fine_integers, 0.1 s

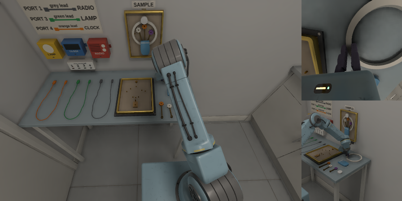R 716 56 19, 35 12 -93, 33 -94 1, 11. Camera 16 181 671, 62 -3 -78, -5 -100 0
71614,5594,1945,-29867,-5102,-5808,1054

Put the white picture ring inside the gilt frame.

71427,5903,4545,-29870,-5103,-5817,39
